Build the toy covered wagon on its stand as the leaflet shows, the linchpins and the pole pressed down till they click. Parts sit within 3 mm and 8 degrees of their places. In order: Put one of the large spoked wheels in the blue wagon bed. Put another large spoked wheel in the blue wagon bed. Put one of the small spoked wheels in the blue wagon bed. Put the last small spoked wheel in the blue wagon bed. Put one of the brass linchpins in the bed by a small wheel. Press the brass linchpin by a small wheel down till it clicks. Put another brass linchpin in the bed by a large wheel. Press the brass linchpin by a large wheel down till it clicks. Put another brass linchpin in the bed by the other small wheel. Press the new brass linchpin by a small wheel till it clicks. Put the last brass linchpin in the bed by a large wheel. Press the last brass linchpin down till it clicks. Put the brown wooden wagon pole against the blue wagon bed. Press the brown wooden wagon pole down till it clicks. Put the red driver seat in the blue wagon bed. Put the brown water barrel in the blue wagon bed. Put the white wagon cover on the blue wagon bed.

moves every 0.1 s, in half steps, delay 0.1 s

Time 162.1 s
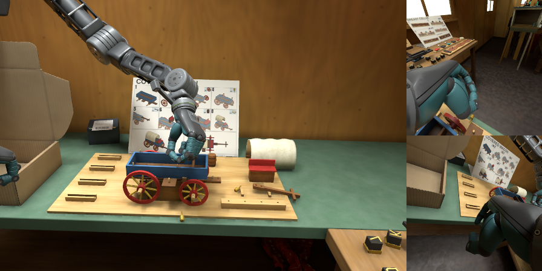C521 R392588381496600504545499589010t518529607i518565608m507543574r490541566e309502332 L489583407465587465432502573000t517460606i520449607m507456568r490458560e424523500

R415500449500462497500e447474485
R421500452497466497500 L502500496
R437498462497472497500 L501502502502500499500
R455500473500480500500
R478500484500490500500
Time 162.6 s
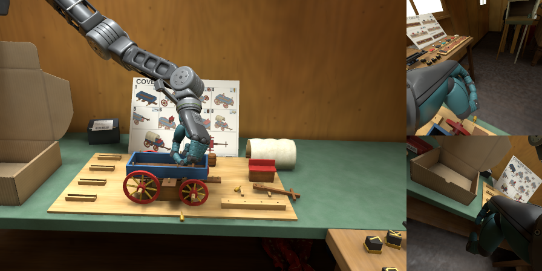C521 R374588370499600502519498598010t518529607i518565608m507543574r490541566e297497329 L490583406465588469435500576000t517460606i520449607m507456568r490458560e426520496

hold
R500500500
hold
hold
R500490500e503490500 L500490500e501490502
R500474500e503474500 L500474500e501474502
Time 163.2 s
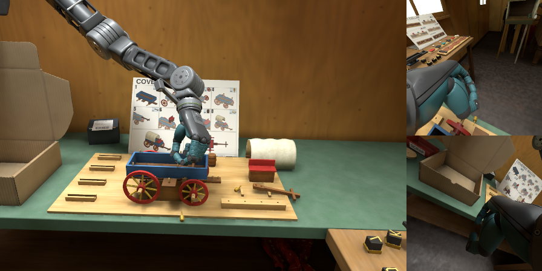C521 R373587370499600502518498598010t518529607i518565608m507543574r490541566e296496329 L490583406465588469435500576000t517460606i520449607m507456568r490458560e426519496

R500462500e503460500 L502462499i500502499e500462500
R500464500e503462500 L500462500e499462498
R500474500e503474500 L498474501e500472500
hold
L500500500
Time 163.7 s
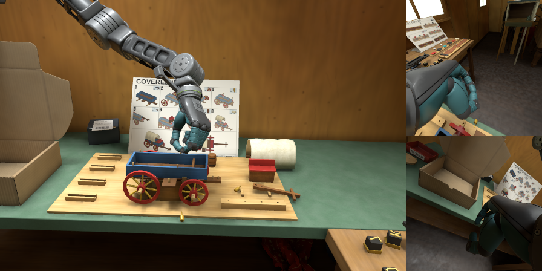C521 R373580369499600502518498598010t518529607i518565608m507543574r490541566e297489329 L491575406465589469435501576000t517460606i520449607m507456568r490458560e426512496

hold
hold
hold
B501500500
B505503502
B512507505
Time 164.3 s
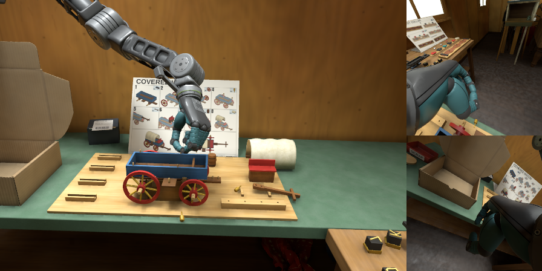C521 R373580369499600502518499598010t518529607i518565608m507543574r490541566e297489329 L491575406465588469435501576000t517460606i520449607m507456568r490458560e426512496

B519512509
R504498499500498500500 B526517511
R501500502 B534520514
B540523517
B546526519
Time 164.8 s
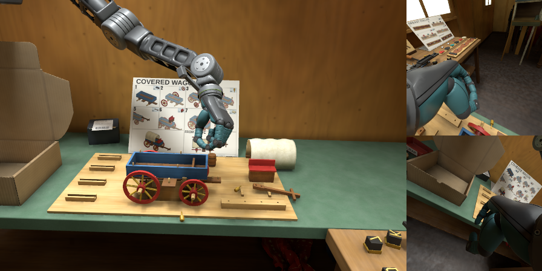C521 R395579371499600502513499599010t518529607i518565608m507543574r490541566e320489328 L510575413466588468431501573000t517460606i520449607m507456568r490458560e442512500

B551528521
B556530523
B559531525
B563532526
B566531526
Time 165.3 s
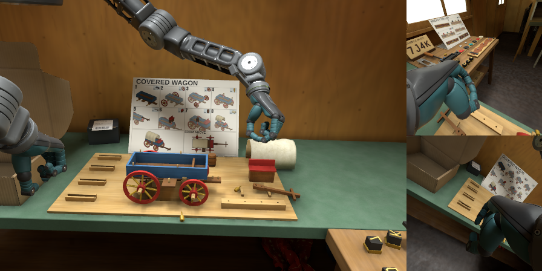C521 R435580376499600502504498600010t518529607i518565608m507543574r490541566e365489326 L547575428469588465425501567000t517460606i520449607m507456568r490458560e471512509

B568530526
B568529527
B567528527
B566526526
R500500500 B564523525
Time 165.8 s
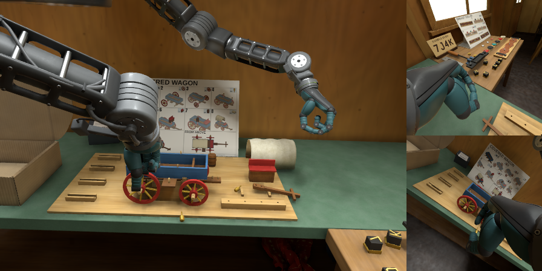C521 R482580382499600502494498600010t518529607i518565608m507543574r490541566e417489326 L588575445473589462419501559000t517460606i520449607m507456568r490458560e505512517

B561520524
B557518522
B552516520
B546513518
B539510515
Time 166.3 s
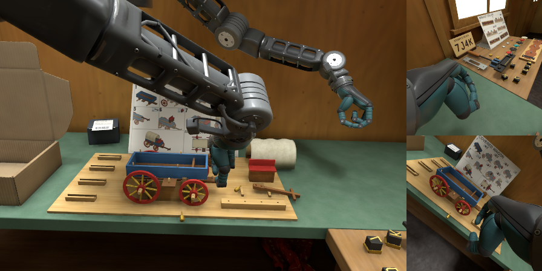C521 R518580388499600501487498599010t518529607i518565608m507543574r490541566e457489326 L620575458476589460415501553000t517460606i520449607m507456568r490458560e530512524

B532508512
B524506509
B517504507
B509502504
hold
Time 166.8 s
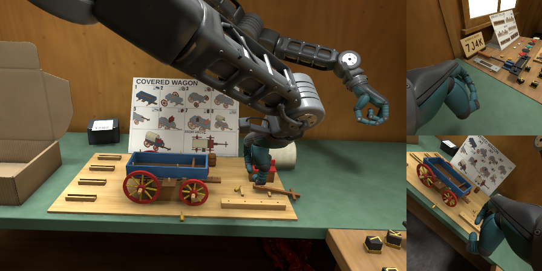C521 R533579390498600501484498599010t518529607i518565608m507543574r490541566e474489327 L632575463477588459413501550000t517460606i520449607m507456568r490458560e540512526

hold
hold
hold
hold
hold
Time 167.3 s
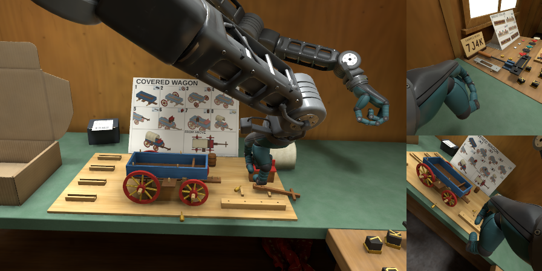C521 R532580390498600501484498599010t518529607i518565608m507543574r490541566e474489327 L631575463477589459413501550000t517460606i520449607m507456568r490458560e540512527

R493506504500492497500 L485498486506496498500
R483514507502484496500 L467494468514490495500
R471522512505476493500 L442492449522484492500
R467526513505470490500 L432488437526480490500
R465528515504466489500 L421486431528478489500
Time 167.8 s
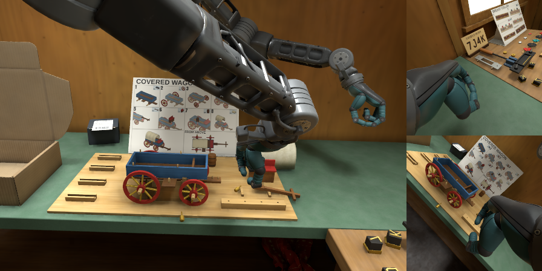C521 R528584392503600504468497595010t518529607i518565608m507543574r490541566e473491327 L621574455485594471409498541000t517460606i520449607m507456568r490458560e534517533

R462530515504464489500 L415486431529476488500
R462530515506464489500 L406488439528476489500
R462530515506464489500 L400488450526476490500
R464530516506464489500 L393490466520480493500
R464530516508464491500 L387494477517482495500
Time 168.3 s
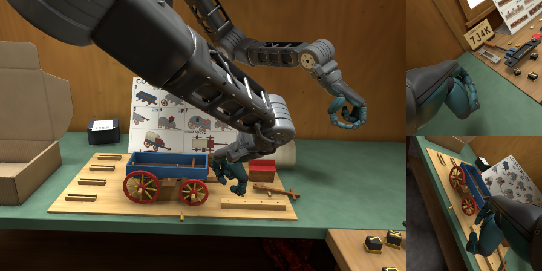C521 R518591396511599511440498580010t518529607i518565608m507543574r490541566e472495329 L597571441498600491402500522000t517460606i520449607m507456568r490458560e524526528

R464532516508464493500 L386500488514484498500
R464532513506464492500 L384500492513486499500
R465530515509464492500e509512511 L384502498511488501500e456522501
R464530516510464494500 L384504501510490499500e457520503
R467530513510464494500 L386506504508490501500e453520504
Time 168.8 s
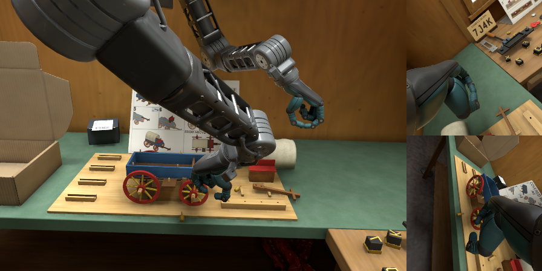C521 R509599400513596523417498556010t518529607i518565608m507543574r490541566e474499332 L567571439501600501401501510000t517460606i520449607m507456568r490458560e512533528

R465532515510464494500 L385508508508492501500e450520504
R464530513510464494500 L386508510506494500500e448516508
R466530516510464496500 L387508511506494500500e448514511
R465532515510464496500 L387510514504494502500e447512509
R465532515511464498500 L386512512504496502500e447512509
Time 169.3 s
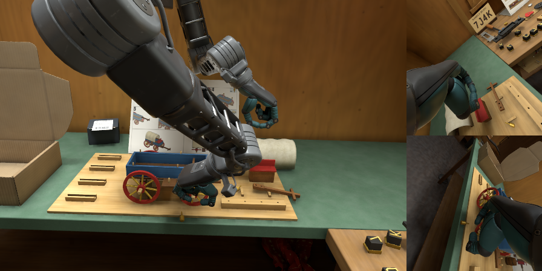C521 R500608405508593536404498526010t518529607i518565608m507543574r490541566e476504336 L537573442501600506400500504000t517460606i520449607m507456568r490458560e498537530

R467532513511466498500 L386514512503496500500e447510509
R471536512510468496500 L387514511503498500500e447508509
R481542509506478498500 L387516511503498500500e447506509
R490542504 L386520512e441504509
R498526501500498500500 L389522513501498502500e414500511
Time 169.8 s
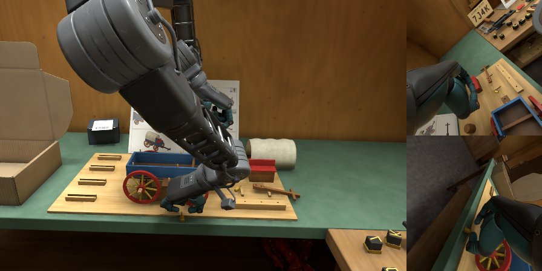C521 R493617408501590544400499504010t518529607i518565608m507543574r490541566e478510342 L507577445501600508400501502000t517460606i520449607m507456568r490458560e484539533

L389524513e391494513
L387524511e397490513
R499500498 L389524510e404484512
L397528510e423482509
L410534510
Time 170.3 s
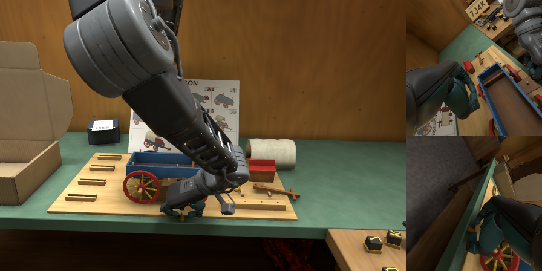C521 R493619408501590544400499504010t518529607i518565608m507543574r490541566e478511342 L478584448500600508400500501000t517460606i520449607m507456568r490458560e459536536

L447540506
L480540502
L497528500
hold
hold
